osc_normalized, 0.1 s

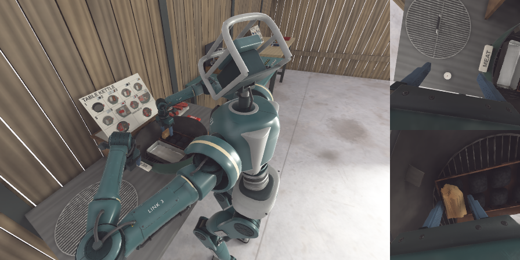R 541 -113 160, 0 0 -100, -100 2 0, 57. L 390 304 300, 30 0 -95, -1 -100 0, 110. Base. Camera -122 529 856, 45 -65 -61, -85 -52 -7

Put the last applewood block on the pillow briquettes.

[-0.006, -0.010, 0.076, -0.006, 0.003, 0.021, -0.04, 0.000, 0.000, 0.000, 0.000, 0.000, 0.000, -1.00, 0.000, 0.000, 0.000]
